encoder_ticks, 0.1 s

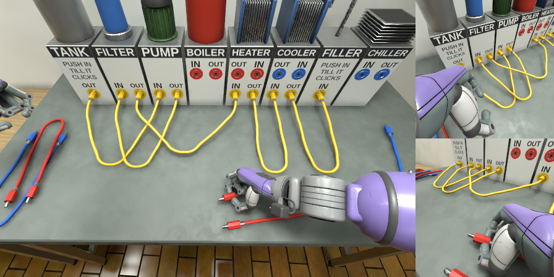R joints 65 62 -88 128 22 -31 81, 333 -58 9, -18 49 -85, 94 33 0, 2, tips 17 34 106, 19 59 108, 6 44 64, -10 42 57. L joints 32 72 4 93 98 -82 5, 425 397 192, -26 -41 -87, -96 18 21, 16, tips 17 -25 106, 17 -69 108, 6 -43 74, -10 -40 66. Torso joints 471. Base. Head 0 52. Camera 142 0 503, 62 0 -79, 0 -100 0
2785,2750,1042,3508,2294,1692,2966,2,17,34,106,19,59,108,6,44,64,-10,42,57,2417,2869,2098,3106,3167,1111,2101,16,17,-25,106,17,-69,108,6,-43,74,-10,-40,66,471,0,0,2048,2048,2639

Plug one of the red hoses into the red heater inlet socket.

2801,2764,1076,3539,2312,1637,3002,0,19,51,96,22,40,96,6,45,61,-10,42,55,2416,2869,2097,3106,3167,1111,2101,16,17,-25,106,17,-68,108,6,-43,74,-10,-40,66,471,0,0,2048,2050,2639
